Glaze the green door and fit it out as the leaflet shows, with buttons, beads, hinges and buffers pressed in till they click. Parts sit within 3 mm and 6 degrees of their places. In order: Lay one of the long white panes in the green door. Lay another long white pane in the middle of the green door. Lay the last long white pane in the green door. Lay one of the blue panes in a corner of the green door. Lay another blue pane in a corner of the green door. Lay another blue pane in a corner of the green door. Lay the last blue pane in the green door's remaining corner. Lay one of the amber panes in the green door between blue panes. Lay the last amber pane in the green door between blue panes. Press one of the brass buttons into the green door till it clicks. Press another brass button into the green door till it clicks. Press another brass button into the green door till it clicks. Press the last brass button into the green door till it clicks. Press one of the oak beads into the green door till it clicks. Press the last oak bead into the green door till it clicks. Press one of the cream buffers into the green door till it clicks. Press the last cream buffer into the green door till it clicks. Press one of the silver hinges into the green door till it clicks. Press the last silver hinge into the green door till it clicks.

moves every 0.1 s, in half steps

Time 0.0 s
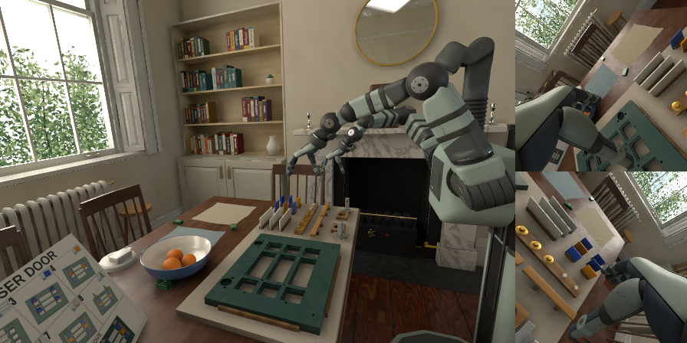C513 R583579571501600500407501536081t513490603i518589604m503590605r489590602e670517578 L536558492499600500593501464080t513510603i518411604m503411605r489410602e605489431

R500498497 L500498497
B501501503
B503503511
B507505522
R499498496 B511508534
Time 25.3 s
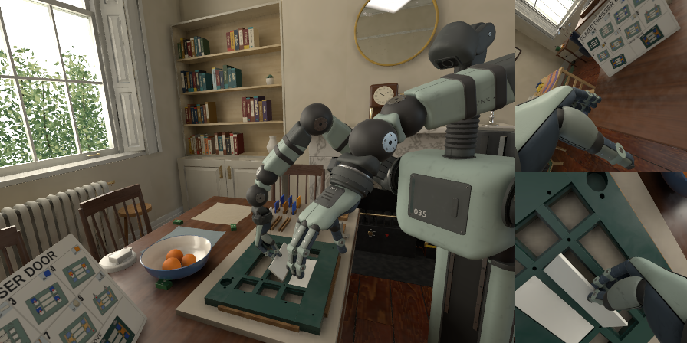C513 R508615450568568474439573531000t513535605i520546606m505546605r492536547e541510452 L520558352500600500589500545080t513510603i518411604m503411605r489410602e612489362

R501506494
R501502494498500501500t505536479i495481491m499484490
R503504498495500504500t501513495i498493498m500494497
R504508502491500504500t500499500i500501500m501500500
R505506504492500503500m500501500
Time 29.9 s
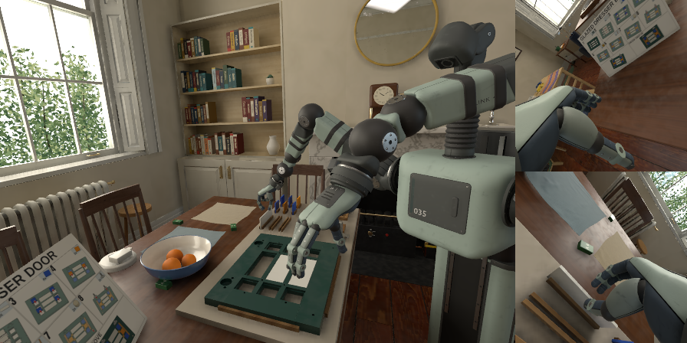C513 R501611545503600499408503538018t512524604i520555605m505554605r492533556e545509498 L520558352500600500589501545080t513510603i518411604m503411605r489410602e611489362

R502510523
R502502506
hold
hold
R503508498501502502500
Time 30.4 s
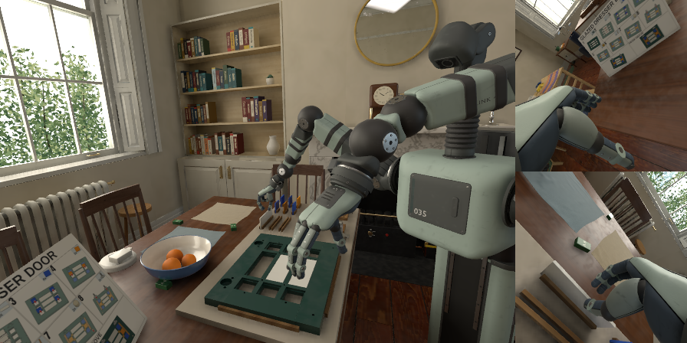C513 R501612547502600500408502538018t512524604i520555605m505554605r492533556e545511501 L520558352500600500589500545080t513510603i518411604m503411605r489410602e611489362

R502518499
R502522499500502500500
R502520499502502499500t500502500i500498500m500498500
R503514498t500505500i500495500m500495500
R504506499
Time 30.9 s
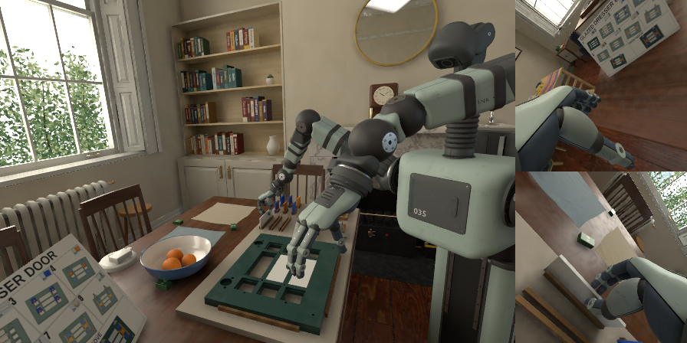C513 R501618547502600501408502540012t512527604i520552606m505551605r492533556e543514502 L520558352500600500589500545080t513510603i518411604m503411605r489410602e611489362

Rt500504500i500495500m500495500
R502498499t500504500i500495500m500495500
Rt500504500i500495500m500495500
Rt500504500i500494500m500495500
Rt500501500i500497500m500499500
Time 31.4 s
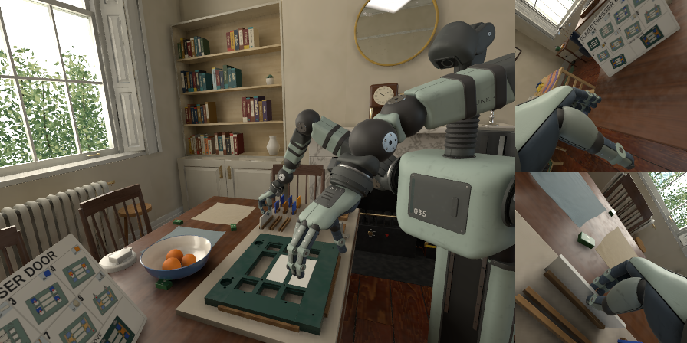C513 R501618547502600501408502540002t512531605i520546606m505546606r492533556e543514502 L520558352500600500589500545080t513510603i518411604m503411605r489410602e611489362

Rt502518493i498492496m500492495r500500499
Rt505534481i496484491m499485490r500500497
Rt508542469i495479487m498480485
R503494500t507540470m498480486
R503476498t507540471i494478488m498479486r500500498
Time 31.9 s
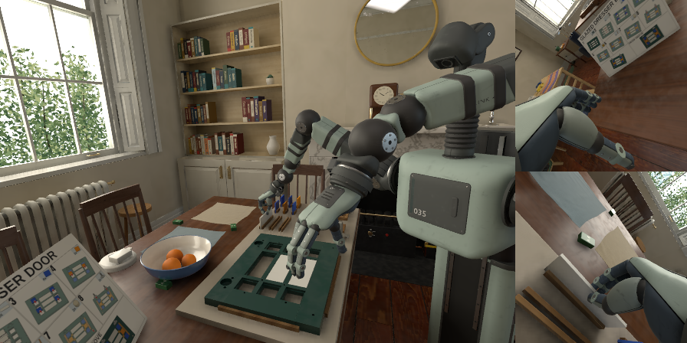C513 R501618547502600501408502540000t513534604i520545605m505545605r492534553e543514502 L520558352500600500589500545080t513510603i518411604m503411605r489410602e611489362

R501456492498500497500i494478487r500500498
R499452461495500489500r500500498
R495458427494502482500
R490470404494500477500i494478487r500500498
R491482398492500476500
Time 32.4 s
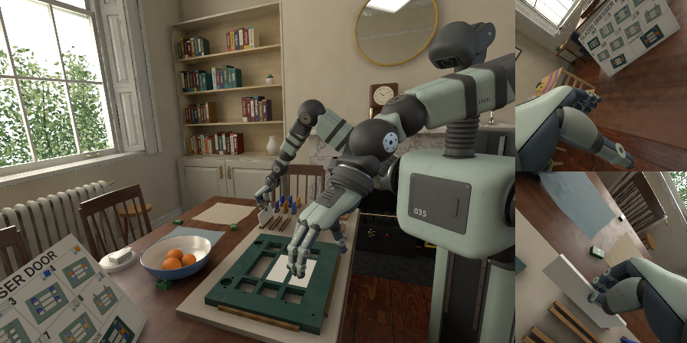C513 R500608531516599496410516539000t512534604i520545605m505545605r492534550e544506488 L520558352500600500589500545080t513510603i518411604m503411605r489410602e612489362

R491490398490500475500
R490490397490502475500r500501498
R490492397492500476500
R491494395492500476500
R490496394491500477500
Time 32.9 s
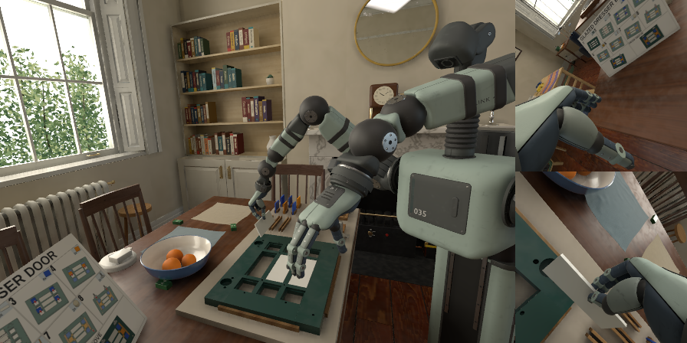C513 R497606504537592488416539538000t512534604i520545605m505545605r492535548e543504471 L520558352500600500589501545080t513510603i518411604m503411605r489410602e612489362

R490496397491500477500r500501499
R490500397491500474500
R491502395491500474500
R491506395492502476500
R491506395491502477500
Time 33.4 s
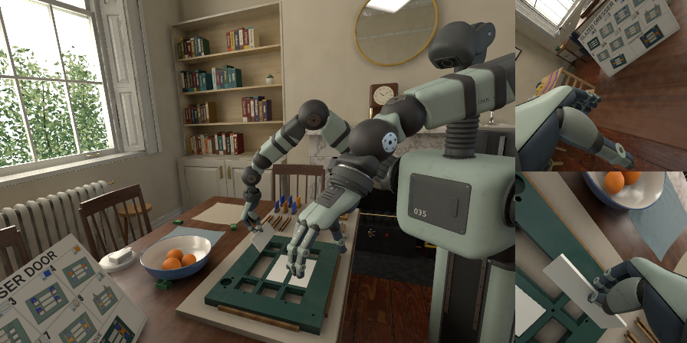C513 R494607476556580481427559535000t512534604i520545605m505545605r492535547e541507462 L520558352500600500589500545080t513510603i518411604m503411605r489410602e612489362

R492510400491500477500
R492514407491500477500
R495518427494500482500
R498520452495500489500
R501512477496500495500
